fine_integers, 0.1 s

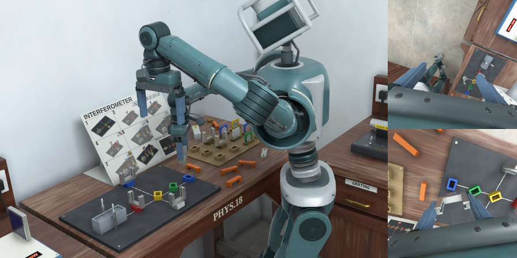R 403 -137 983, -1 -1 -100, 10 100 -1, 65. L 360 378 1329, 0 1 -100, 89 -46 0, 110. Base. Camera 90 1652 1824, 14 -91 -38, -99 -12 -7
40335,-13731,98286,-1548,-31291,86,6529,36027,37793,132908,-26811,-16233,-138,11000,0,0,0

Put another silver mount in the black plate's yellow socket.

43514,-8343,98304,-43,-31363,9,5533,36022,37801,132905,-26818,-16238,-124,11000,-11,18,-1
